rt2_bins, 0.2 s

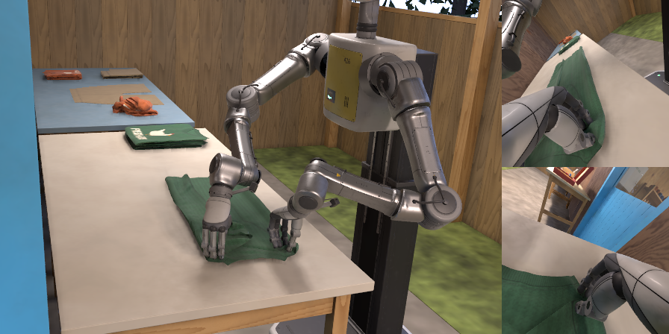R 607 292 19, 1 1 -100, 50 87 1, 15, tips 15 31 135, 25 62 136, 6 63 136, -11 67 131. L 409 291 19, 1 -2 -100, -18 98 -2, 16, tips 16 -34 135, 25 -66 136, 6 -66 136, -11 -62 131. Base. Camera 1047 1655 749, -34 -89 -32, -94 34 5

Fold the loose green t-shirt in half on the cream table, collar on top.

0 128 128 129 128 128 128 241 127 125 127 128 126 127 128 126 127 128 126 128 128 128 128 128 128 128 245 128 125 128 128 132 128 128 130 128 128 130 129 128 128 128
